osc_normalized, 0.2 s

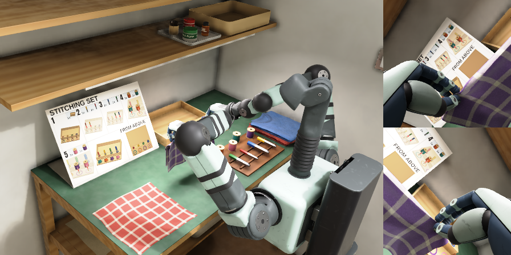R 496 -102 200, 38 -1 -93, 93 -2 38, 0, tips 13 33 104, 19 45 105, 5 46 105, -9 36 47. L 499 92 199, 37 0 -93, -93 1 -37, 0, tips 13 -34 103, 20 -44 105, 5 -43 104, -8 -36 47. Base. Camera -336 954 976, 57 -64 -51, -72 -69 7

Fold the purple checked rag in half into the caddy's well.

[-0.007, 0.001, -0.002, 0.000, 0.000, 0.000, 1.00, 0.000, 0.000, 0.000, 0.000, 0.000, 0.000, 0.000, 0.000, 0.000, 0.000, 0.000, 0.000, 0.000, 0.000, 0.000, 0.000, 0.000, 0.000, 1.00, 0.000, 0.000, 0.000, 0.000, 0.000, 0.000, 0.000, 0.000, 0.000, 0.000, 0.000, 0.000, 0.000, 0.000, 0.000]
